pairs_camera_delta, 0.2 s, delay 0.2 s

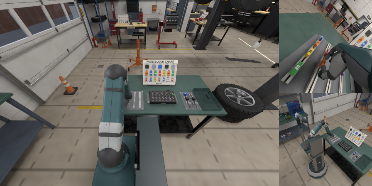R -114 76 1007, 0 68 73, 4 -73 68, 14, tips 17 26 107, 18 66 108, 7 44 74. Base. Head -90 47. Camera 817, 0 -69 -73

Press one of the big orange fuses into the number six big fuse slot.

position x=+0 y=-1 z=-1 grip=-14 thumb thumb_x=+0 thumb_y=+6 thumb_z=-2 index index_x=+1 index_y=-7 index_z=-3 middle middle_x=+0 middle_y=+0 middle_z=-3 | base forward=+0 left=+0 turn_left=+0.0
